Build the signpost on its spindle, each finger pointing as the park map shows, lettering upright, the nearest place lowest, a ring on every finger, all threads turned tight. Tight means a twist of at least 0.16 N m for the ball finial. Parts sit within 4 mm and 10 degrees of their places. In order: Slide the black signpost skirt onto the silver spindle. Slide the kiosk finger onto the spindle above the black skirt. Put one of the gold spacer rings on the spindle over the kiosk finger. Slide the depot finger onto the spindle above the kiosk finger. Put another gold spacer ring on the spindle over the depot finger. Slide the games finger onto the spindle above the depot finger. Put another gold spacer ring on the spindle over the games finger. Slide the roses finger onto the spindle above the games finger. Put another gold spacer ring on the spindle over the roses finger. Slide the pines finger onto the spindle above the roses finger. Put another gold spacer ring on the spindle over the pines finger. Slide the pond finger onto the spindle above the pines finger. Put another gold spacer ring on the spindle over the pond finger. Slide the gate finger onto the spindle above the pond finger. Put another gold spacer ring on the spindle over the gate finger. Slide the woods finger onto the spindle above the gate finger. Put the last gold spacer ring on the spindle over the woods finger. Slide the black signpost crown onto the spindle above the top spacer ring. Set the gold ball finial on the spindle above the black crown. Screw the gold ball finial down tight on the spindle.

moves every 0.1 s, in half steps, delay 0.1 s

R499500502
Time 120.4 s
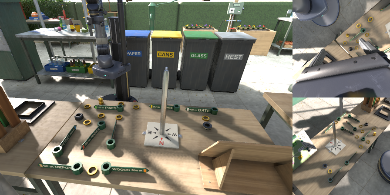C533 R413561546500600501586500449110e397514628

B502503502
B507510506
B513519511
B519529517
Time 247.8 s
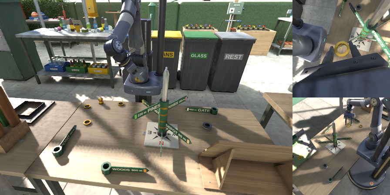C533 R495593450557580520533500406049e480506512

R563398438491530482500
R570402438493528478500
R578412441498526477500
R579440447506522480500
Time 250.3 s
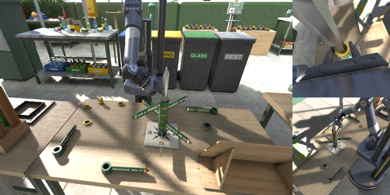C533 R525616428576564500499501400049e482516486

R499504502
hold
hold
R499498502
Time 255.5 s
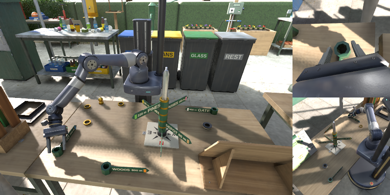C533 R379678391521564426404501474064e415583474

hold
hold
R501498503500500500471
hold
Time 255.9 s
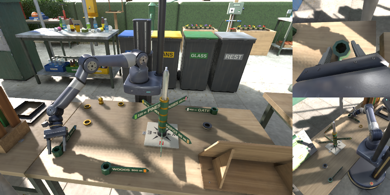C533 R379679391521564426404501474061e415584474

hold
R502498501
hold
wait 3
R502480501
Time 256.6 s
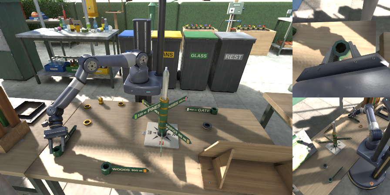C533 R379679391521564426404501474048e415584474

R503456499
R503420495500508500500
R509394489503520499500
R523380477504536501500
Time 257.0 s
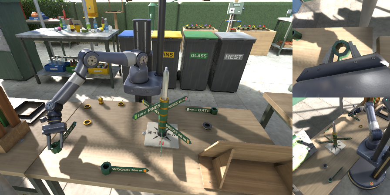C533 R380664390515565425402501481048e418569474

R538386465505548503500
R553390461502552508500
R562394462499552512500
R567400468497548515500
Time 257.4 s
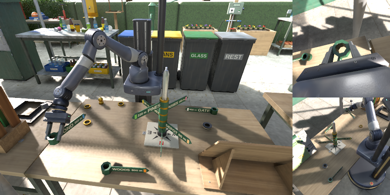C533 R390641382484566427402496518048e437543472

R571398473495546518500
R572398483492544519500
R574394489488544518500
R576396498485540519500
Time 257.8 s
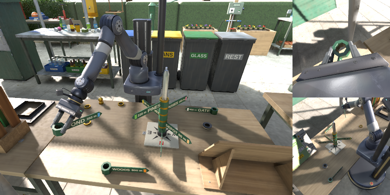C533 R405619377451557435415485551048e459529474

R577394503483538518500
R580396510484536513500
R584396515483534511500
R587402524483534508500
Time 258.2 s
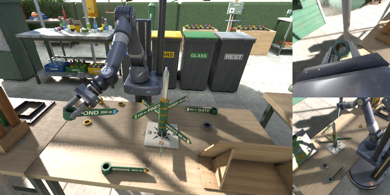C533 R423597379428544446434484574048e476521479

R591410529482532505500
R595416534483530501500
R597426538485526497500
R602434542486524493500
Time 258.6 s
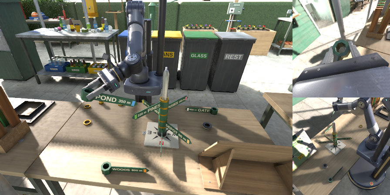C533 R444580387417537459453493588048e488516485

R608442543488522489500
R612452545492518487500
R614462549494516487500
R613470551497514483500
